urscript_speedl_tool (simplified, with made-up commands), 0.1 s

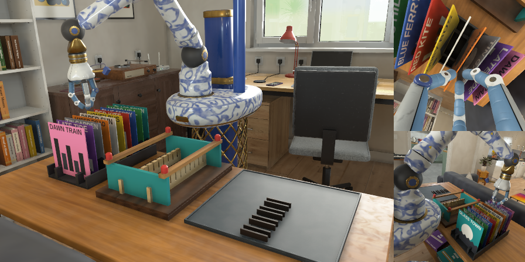R -397 254 1169, 3 100 5, -53 6 -85, 14, tips 0 -15 146, 13 7 146, -13 8 146. Base. Camera 502, -1 30 95, 100 4 0

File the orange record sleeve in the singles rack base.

speedl(in_tool([0.021, 0.015, 0.102, 0.00, 0.00, 0.00]), a=5)
rq_move(230)
set_thumb([0.000, 0.000, 0.000])
set_index([0.000, 0.000, 0.000])
set_middle([0.000, 0.000, 0.000])
set_base([0.000, 0.000, 0.00])
